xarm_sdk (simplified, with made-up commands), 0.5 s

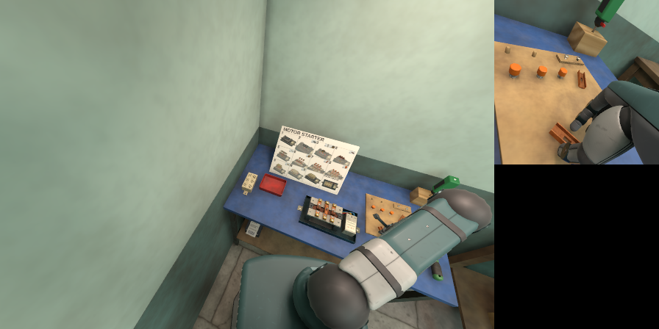R 397 -474 27, 16 4 -99, 37 -93 2, 11, tips 15 28 124, 15 66 126, 6 44 74. Base. Camera 16 180 956, 62 6 -78, 9 -100 0
arm.set_servo_cartesian([397.4, -474.0, 26.5, 178.7, -9.2, 21.7])
arm.set_gripper_position(99)
arm.move_thumb(15.2, 28.4, 124.4)
arm.move_index(15.0, 65.8, 125.6)
arm.move_middle(6.5, 43.5, 73.7)
base.move(0.0, 0.0, 0.0)

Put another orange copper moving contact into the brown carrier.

arm.set_servo_cartesian([396.4, -471.9, 24.6, 178.8, -15.2, 14.3])
arm.move_thumb(15.0, 28.7, 124.3)
arm.move_index(14.9, 65.4, 125.5)
arm.move_middle(6.1, 43.7, 73.1)
